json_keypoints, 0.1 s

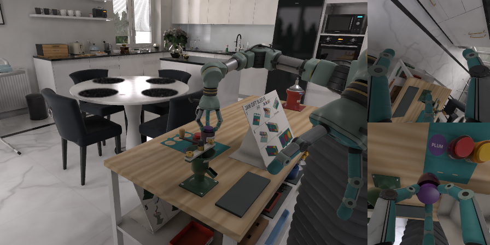R 511 -372 161, -1 0 -100, -91 -42 0, 42, tips 0 -29 146, 24 15 146, -25 15 146. L 480 281 331, 54 8 -84, 76 39 52, 142, tips 0 82 147, 71 -41 147, -71 -41 147. Base. Camera 713 624 566, -9 -93 -36, -100 8 3
{"right": {"points": [511.8, -372.5, 281.3, 539.1, -359.0, 161.2, 483.2, -385.1, 161.4], "thumb": [0.0, -29.1, 145.9], "index": [24.1, 14.7, 145.7], "middle": [-25.3, 14.5, 146.2]}, "left": {"points": [415.1, 271.9, 432.0, 541.2, 312.5, 373.5, 418.0, 249.8, 288.9], "thumb": [0.0, 82.0, 146.6], "index": [71.1, -41.0, 146.5], "middle": [-71.1, -41.1, 146.5]}, "base": [0.0, 0.0, 0.000]}

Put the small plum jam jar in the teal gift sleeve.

{"right": {"points": [548.7, -420.8, 275.2, 568.6, -408.4, 155.2, 528.9, -433.5, 155.2], "thumb": [0.0, -13.6, 139.7], "index": [4.7, 4.3, 136.0], "middle": [-5.0, 2.7, 136.7]}, "left": {"points": [415.0, 272.3, 432.1, 541.1, 312.9, 373.6, 417.8, 250.2, 289.0]}, "base": [0.0, 0.1, 0.000]}
